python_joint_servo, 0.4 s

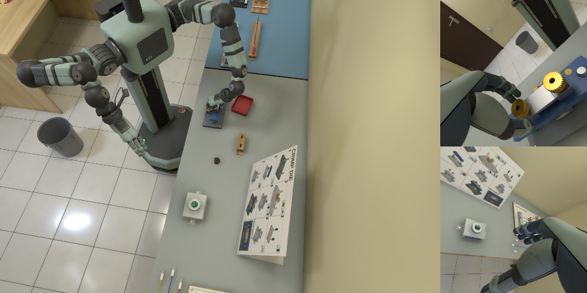R joints 164 57 43 105 71 -15 -47, 479 -343 386, 0 0 -100, 100 0 0, 81, tips 13 -10 103, 18 89 104, 3 90 105, -11 90 102. L joints 119 3 10 90 -27 -53 -113, 425 85 102, -1 1 -100, 73 68 0, 36, tips 13 -15 105, 19 -63 105, 6 -63 105, -9 -35 52. Torso joints 754. Base. Camera 1016 -447 1241, -33 31 -89, 70 71 -1
right.servo_j([2.857, 0.994, 0.758, 1.834, 1.238, -0.254, -0.828])
right.gripper.move(0.081)
right.move_thumb(0.013, -0.010, 0.103)
right.move_index(0.018, 0.089, 0.104)
right.move_middle(0.003, 0.090, 0.105)
right.move_ring(-0.011, 0.090, 0.102)
left.servo_j([2.080, 0.048, 0.174, 1.577, -0.475, -0.917, -1.979])
left.gripper.move(0.036)
left.move_thumb(0.013, -0.015, 0.105)
left.move_index(0.019, -0.063, 0.105)
left.move_middle(0.006, -0.063, 0.105)
left.move_ring(-0.009, -0.035, 0.052)
torso.move(0.754)
base.move(0.000, 0.000, 0.000)

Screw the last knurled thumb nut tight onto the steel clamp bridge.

right.servo_j([2.856, 0.996, 0.756, 1.832, 1.238, -0.253, -0.830])
left.servo_j([2.194, 0.287, 0.248, 1.962, -0.281, -0.242, -1.474])
left.gripper.move(0.034)
left.move_thumb(0.013, -0.016, 0.105)
left.move_index(0.019, -0.063, 0.106)
left.move_ring(-0.008, -0.034, 0.055)
